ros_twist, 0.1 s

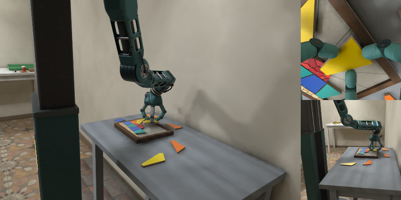R 367 234 837, 0 0 -100, 46 -89 0, 39, tips 0 -28 137, 23 13 136, -25 15 137. Base. Camera -176 -701 1230, 47 84 -25, 88 -48 4

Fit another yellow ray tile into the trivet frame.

twist: {linear: {x: 0.000, y: 0.003, z: -0.001}, angular: {x: 0.00, y: 0.00, z: 0.00}}
gripper: {position: 0.024}
thumb: {thumb_x: 0.000, thumb_y: 0.000, thumb_z: 0.000}
index: {index_x: 0.000, index_y: 0.000, index_z: 0.000}
middle: {middle_x: 0.000, middle_y: 0.000, middle_z: 0.000}
cmd_vel: {linear: {x: 0.000, y: 0.000}, angular: {z: 0.00}}
